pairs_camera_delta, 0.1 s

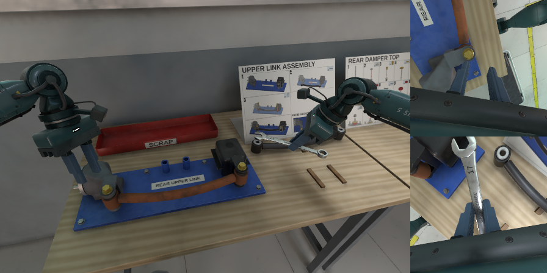R 267 23 610, -38 60 70, 43 -56 71, 17. L -269 83 465, 17 91 39, -31 42 -85, 32. Base. Head -11 39. Camera 538, 0 -78 -63

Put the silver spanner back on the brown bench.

R: position x=+19 y=+10 z=-3 rotation rx=-0.5 ry=+14.4 rz=+11.6 grip=-17 | L: position x=+7 y=+5 z=+6 rotation rx=+5.5 ry=+10.7 rz=+9.9 | base forward=+0 left=+0 turn_left=+0.0 | head pan=+0.1 tilt=+0.0
